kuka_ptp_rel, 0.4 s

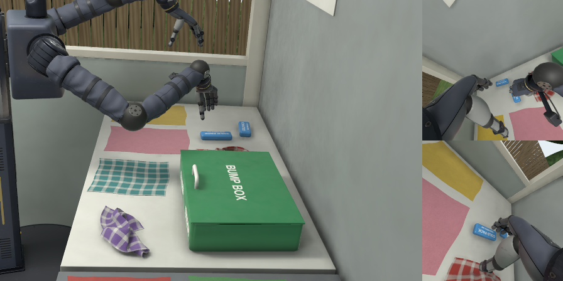R joints 55 31 -37 82 67 -78 -36, 640 -175 146, 15 -7 -99, 45 89 1, 81, tips 15 -1 125, 21 95 126, 4 95 125, -12 96 122, -28 96 106. L joints 116 -3 -86 69 -102 90 -109, 569 -111 398, 0 0 -100, -100 0 0, 96, tips 15 12 123, 21 -106 124, 4 -106 125, -13 -107 122, -28 -104 102. Torso joints 679. Base. Camera -28 -1933 832, 34 85 -39, 94 -34 8

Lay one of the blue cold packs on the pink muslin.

R: PTP_REL {A1 6.85, A2 -11.53, A3 -3.45, A4 -22.33, A5 2.78, A6 2.91, A7 -20.51}
R: GRIP(81.5)
